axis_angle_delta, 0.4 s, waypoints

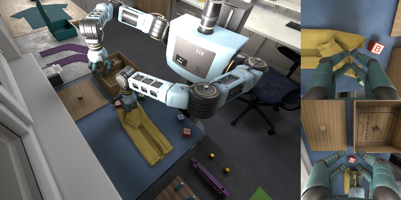R 407 -311 192, 0 0 -100, -99 11 0, 25, tips 18 -20 131, 19 21 131, -19 20 131, -19 -20 131. L 408 -126 69, 0 -6 -100, -16 -99 6, 0, tips 19 5 132, 19 -10 132, -19 -9 131, -19 6 132. Base. Camera 690 259 716, -48 -41 -78, -69 73 4

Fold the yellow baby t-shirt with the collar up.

right position: 0.0 0.0 0.0; gripper: 2.4; thumb: 0.0 -0.1 0.1; index: 0.0 0.0 -0.1; middle: 0.0 0.1 0.1; ring: 0.0 0.0 0.0
left position: 0.0 0.1 2.2; rotation: -1.00 0.08 -0.02 2.2; thumb: 0.0 -2.7 -1.8; index: 0.0 3.9 -2.8; middle: 0.0 3.7 -2.7; ring: 0.0 -3.6 -2.8
